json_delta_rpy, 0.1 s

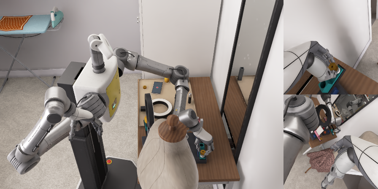R 129 -427 570, -3 -23 -97, 76 63 -17, 104, tips 9 -10 133, 25 112 135, 7 113 135, -11 113 131. L 651 -111 182, 2 -6 -100, -97 25 -4, 22, tips 15 -30 134, 26 -68 135, 6 -67 136, -11 -47 60. Base. Camera 588 -1190 1515, -19 73 -65, 98 22 -4

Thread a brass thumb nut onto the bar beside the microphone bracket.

{"left": {"position": {"x": 0.5, "y": 0.0, "z": -2.5}, "grip": 0.07}}
